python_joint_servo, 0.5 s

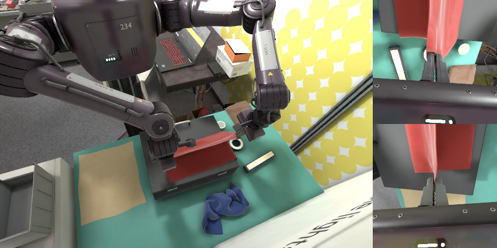R joints 110 2 -126 82 -55 38 87, 467 19 216, -22 7 -97, 97 -8 -23, 2. L joints 109 45 -128 80 -79 25 26, 492 344 217, -22 -2 -97, -97 8 22, 2. Torso joints 808. Base. Camera 743 -65 848, -50 30 -82, 44 90 6
right.servo_j([1.927, 0.030, -2.204, 1.432, -0.954, 0.660, 1.524])
right.gripper.move(0.002)
left.servo_j([1.906, 0.785, -2.242, 1.400, -1.373, 0.438, 0.451])
left.gripper.move(0.002)
torso.move(0.808)
base.move(0.000, 0.000, 0.000)

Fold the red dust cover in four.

right.servo_j([1.771, -0.146, -2.337, 1.031, -1.017, 0.875, 1.318])
right.gripper.move(0.000)
left.servo_j([1.729, 0.512, -2.325, 0.974, -1.390, 0.633, 0.286])
left.gripper.move(0.001)
torso.move(0.806)
